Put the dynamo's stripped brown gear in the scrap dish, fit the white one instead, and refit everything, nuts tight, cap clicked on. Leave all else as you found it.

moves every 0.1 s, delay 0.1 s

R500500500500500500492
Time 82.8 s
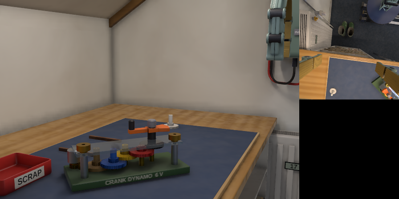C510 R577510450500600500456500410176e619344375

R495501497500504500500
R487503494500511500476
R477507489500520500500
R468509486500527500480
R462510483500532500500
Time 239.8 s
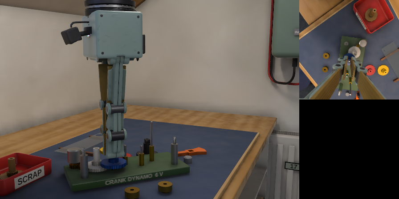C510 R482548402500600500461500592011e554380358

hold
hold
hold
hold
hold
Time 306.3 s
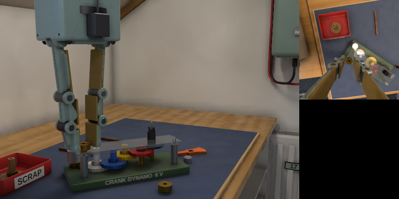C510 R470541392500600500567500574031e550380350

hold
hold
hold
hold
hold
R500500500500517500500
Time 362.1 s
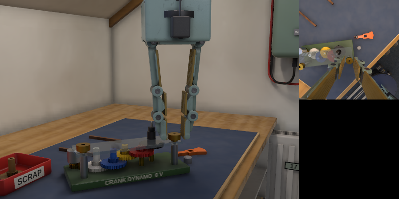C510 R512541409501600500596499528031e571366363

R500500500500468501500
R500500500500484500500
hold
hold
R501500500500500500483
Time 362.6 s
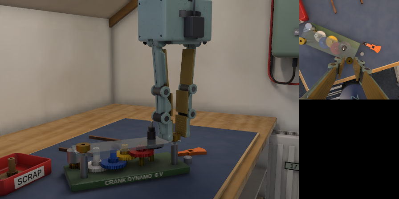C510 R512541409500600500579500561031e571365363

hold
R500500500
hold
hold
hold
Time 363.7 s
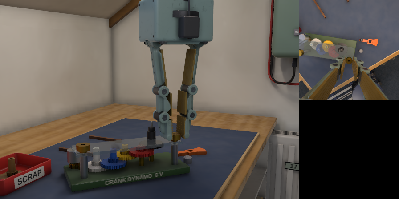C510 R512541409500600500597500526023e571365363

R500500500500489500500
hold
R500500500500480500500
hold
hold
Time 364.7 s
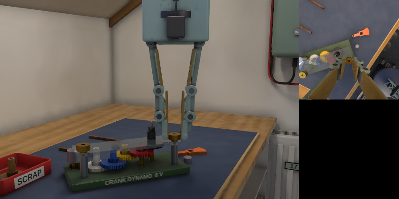C510 R512541409500600500598500479023e571365363

R500500500500542500500
R500500500500541500500
R500500500500541500500
R500500500500541500500
R500500500500541500500
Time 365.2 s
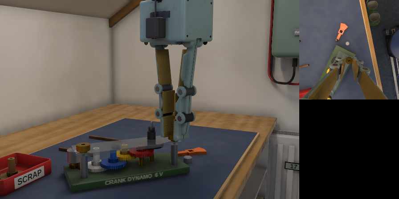C510 R512541409500600500554500416023e571365363

R500500500500541500500
R500500500500541500500
R500500500500541500500
R500500500500541499500
R500500499500540499500
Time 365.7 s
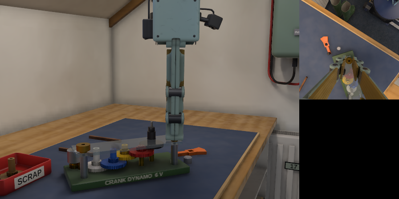C510 R512541409500600500480500402023e571366363

R500500499500530500500
R501500499500519501500
R501500499500514500500
R500500500500513499500
R500500499500513499500
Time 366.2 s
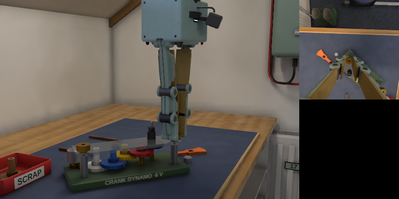C510 R512541409500600500443500418023e571365363

R500500499500514500500
R500500500500496500500
hold
hold
hold
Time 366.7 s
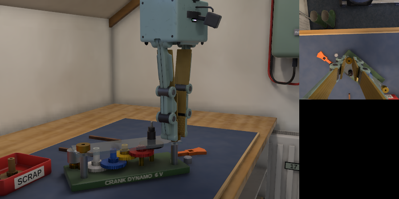C510 R512541409500600500442500419023e571365363

hold
R500500500500517500500
R500500500500534500500
R500500500500540500500
R500500500500540500500
R500500500500540500500
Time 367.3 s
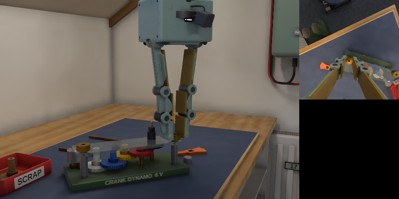C510 R512541409500600500408500461023e571366363

R500500500500540500500
R500500500500540500500
R500500500500540500500
R500500500500540500500
R500500500500540500500
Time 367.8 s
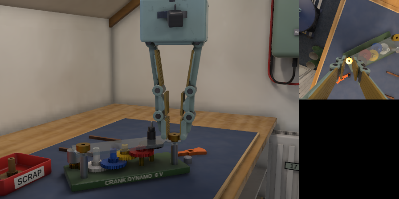C510 R512541409500600500407500536023e571366363

R500500500500540500500
R499500500500540500500
R499500500500540500500
R499500500500540500500
R499500500500540500500
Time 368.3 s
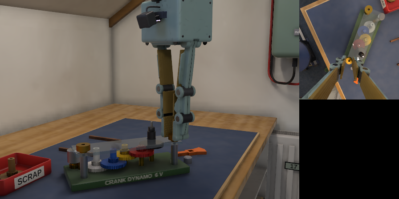C510 R512541409500600500455500590023e571366363

R500500500501541500500
R500500500500491500500
hold
hold
R500500500500496500500
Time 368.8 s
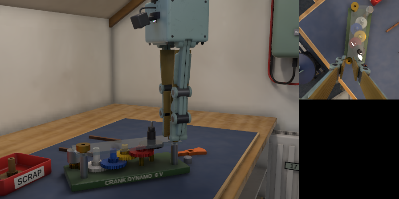C510 R512541409501600499462501592023e571366363

hold
R500500500500505500500
R500500500500519500500
R500500500501534500500
R500500500501541500500
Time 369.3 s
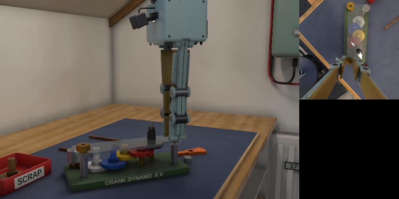C510 R512541409500600500487500599024e571366363

R500500500500542500500
R500500500499539500500
R500500500500527500500
hold
hold
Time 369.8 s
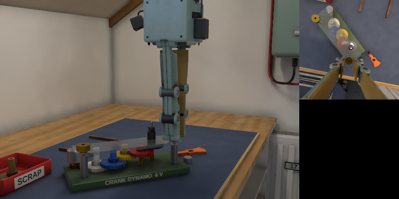C510 R512541409500600500540500592023e571366363

hold
R500499500499500500511
hold
R500499500500500500500
hold
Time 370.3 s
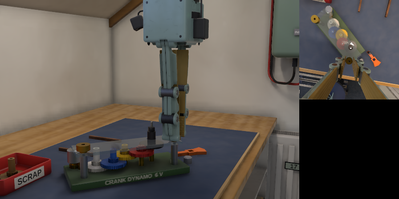C510 R512541409500600500540500592035e571366363

hold
hold
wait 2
R501494500500497500500
R501487501500494500500
R502481505500491500500
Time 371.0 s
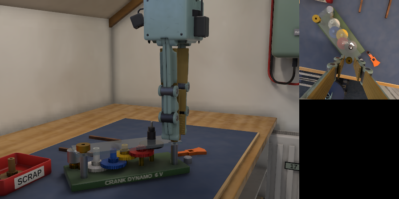C510 R512538409500600500536500593034e572364362

R504482511500487500500
R508491518500485500500
R510501524500484500500
R510510526500484499500
R510514525500484500500
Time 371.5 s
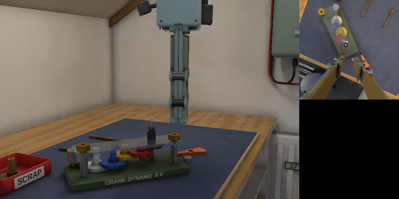C510 R516535419500600500509500600035e576364367

R509517523500484500500
R510519522501484500500
R508520520501484500500
R508520519501484501500
R507522518501484501500
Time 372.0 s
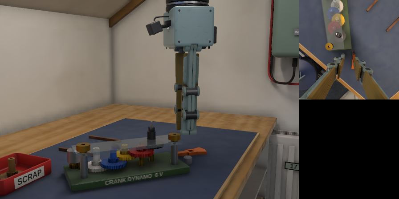C510 R520545431500600499478501598034e576372377

R506522515502486500500
R504517509502490500500
R502512505501494500500
R501506503501497501500
R500503501
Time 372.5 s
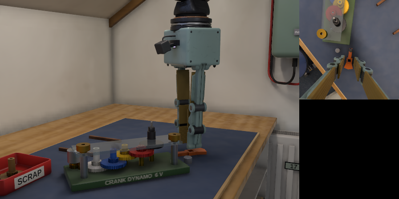C510 R522553436500600500462500592035e575378382

hold
hold
R500505500
R499510500
R499511500
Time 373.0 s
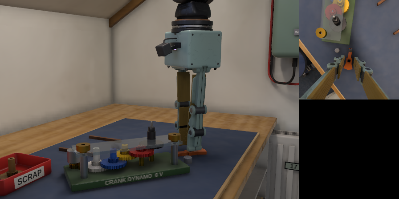C510 R522555436499600500462499592035e575378382

R499508500
R500503500500500500500
hold
hold
R500499501500500500477
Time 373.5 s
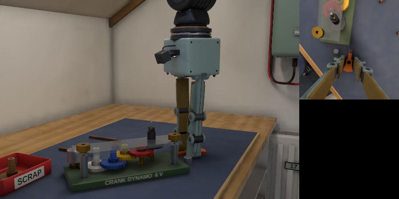C510 R522558436500600500462500592034e574381383

hold
R500500500
hold
hold
hold
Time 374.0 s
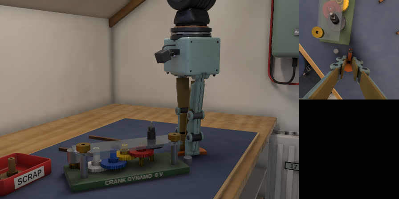C510 R522558436500600500462500592021e574381383

hold
hold
R499490499
R497477497
R492463492
R487457487
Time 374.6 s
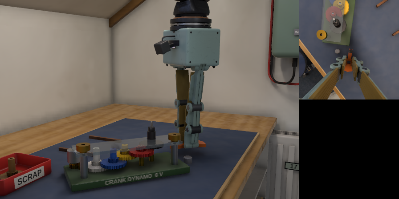C510 R520549434499600501462499592020e576375379

R481455482
R476458477
R471466472
R468473469
R468486470
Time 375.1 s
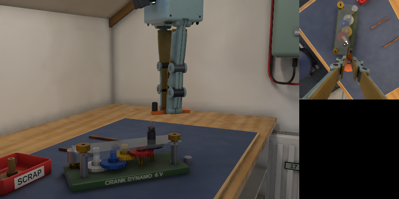C510 R507528421500600501462499592020e575364365

R472499474
R482511483
R492516492
R498512498
hold
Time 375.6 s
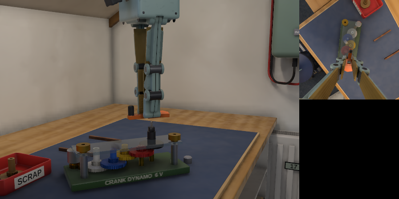C510 R499532413500600500462500592020e568367361

hold
hold
hold
R500501500499499500500
R500502500498499501500
R501504501497500501500
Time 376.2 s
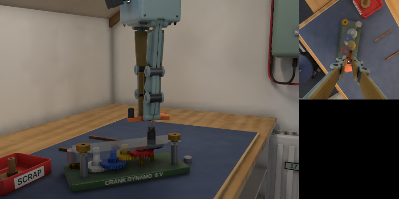C510 R499532413500600499461501592020e569367362

R501504502497500502500
R500505502497500502500
R500505502497500501500
R500506501498500501500
R501506500
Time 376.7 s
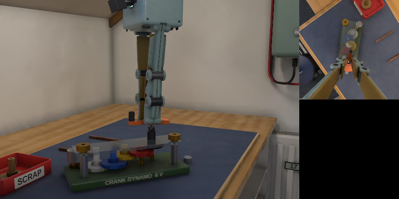C510 R499535414498600494461505592020e569370366

R500504499
R499502498
hold
R499502497
R499502497
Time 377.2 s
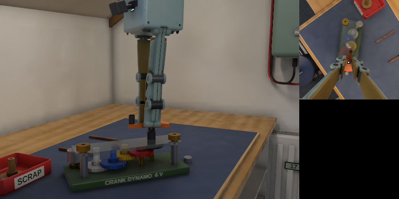C510 R499536414497600494461504592020e569370366

R499502498
R499501498
R499501498500500500500
R499502499502500499500
R499503499504500498500
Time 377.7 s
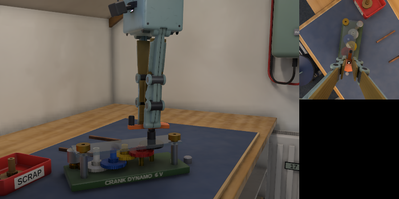C510 R499536413498600495461503592020e568370365

R499505499503500499500
R500506500503500499500
R500504500
hold
hold
